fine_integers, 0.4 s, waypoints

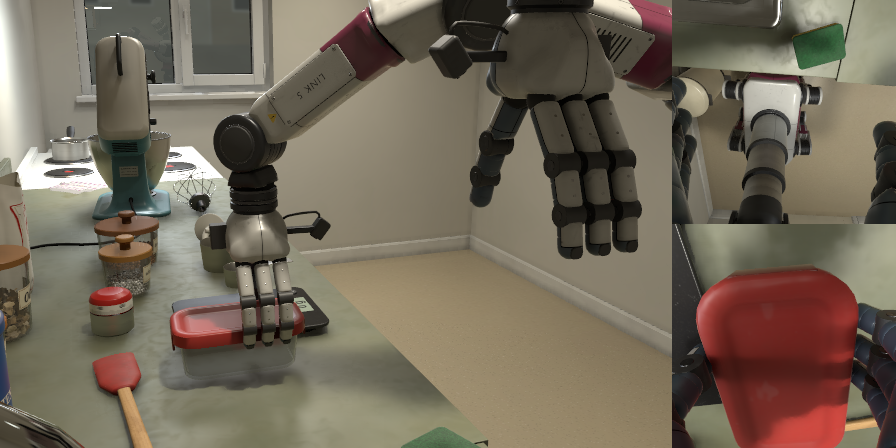R 595 -409 71, -2 1 -100, 5 100 1, 92, tips 0 -57 145, 23 52 146, 0 52 146, -23 52 147. L 459 -33 294, 0 0 -100, 0 -100 0, 126, tips 0 76 145, 23 -74 147, 0 -74 147, -23 -74 147. Camera 773 391 415, -32 -91 -26, -94 33 0
59544,-40858,7108,-823,-31216,-181,9169,0,-5715,14484,2303,5220,14646,0,5224,14648,-2303,5229,14651,45927,-3283,29372,-31414,3,0,12610,0,7576,14485,2303,-7409,14653,0,-7409,14653,-2303,-7409,14653

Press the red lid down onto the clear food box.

59520,-40822,6728,-824,-31230,-176,7701,0,-3205,14519,2303,3903,14674,0,3909,14675,-2303,3915,14675,45907,-3255,29374,-31416,3,-2,12610,0,7576,14485,2303,-7409,14653,0,-7409,14653,-2303,-7409,14653
